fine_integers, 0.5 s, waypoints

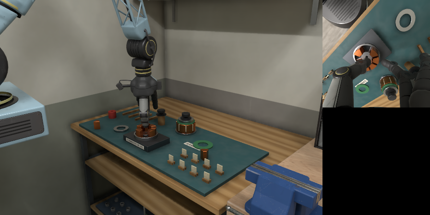R 584 40 96, 4 3 -100, 66 75 4, 28, tips 0 -27 176, 30 117 163, 0 25 178, -30 117 163. Camera -25 -826 497, 59 74 -32, 78 -63 -3
58402,4003,9567,11001,29169,604,2781,0,-2655,17551,3034,11717,16291,0,2456,17810,-3034,11715,16292

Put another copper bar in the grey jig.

51122,21447,10751,11191,29187,589,2835,0,-2739,17557,3034,12499,15709,0,2497,17808,-3034,12446,15661
